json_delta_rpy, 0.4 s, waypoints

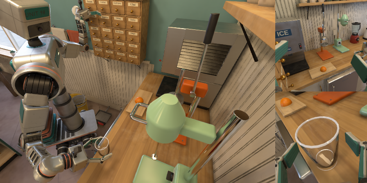R 281 -568 58, 87 24 -42, 27 -96 0, 112. L 424 226 564, 35 -93 -7, -90 -32 -29, 144. Camera 307 -945 752, 31 70 -64, 92 -39 2

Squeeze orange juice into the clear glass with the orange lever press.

{"right": {"position": {"x": 0.8, "y": 0.2, "z": -0.4}, "rotation": {"roll": 0.0, "pitch": 0.0, "yaw": -0.1}, "grip": 0.50}, "left": {"position": {"x": -0.2, "y": 0.0, "z": 0.1}}}
